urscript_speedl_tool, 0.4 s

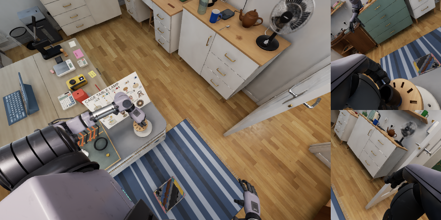R 428 850 -155, 6 97 23, 39 -24 89, 96, tips 15 -12 123, 26 106 124, 5 106 125, -16 106 122, -40 102 103. L -182 828 257, -2 100 0, -77 -1 64, 43, tips 15 -18 124, 23 -76 125, 5 -76 125, -11 -40 65, -27 -37 59. Base. Head 44 67. Camera 1008, 0 92 39, 100 0 0

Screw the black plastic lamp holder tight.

speedl(in_tool([0.000, 0.000, 0.000, 0.00, 0.00, 0.00]), a=5) # right
rq_move(0) # right
set_thumb([0.000, 0.000, 0.000]) # right
set_index([0.000, 0.000, 0.000]) # right
set_middle([0.000, 0.000, 0.000]) # right
set_ring([0.000, 0.000, 0.000]) # right
set_little([0.000, 0.000, 0.000]) # right
speedl(in_tool([-0.002, 0.002, -0.001, 0.01, 0.00, -2.12]), a=5) # left
rq_move(142) # left
set_thumb([0.000, 0.000, 0.000]) # left
set_index([0.000, 0.000, 0.000]) # left
set_middle([0.000, 0.000, 0.000]) # left
set_ring([0.000, 0.000, 0.000]) # left
set_little([0.000, 0.000, 0.000]) # left
set_base([0.000, 0.000, 0.000])
set_head([0.00, 0.00])
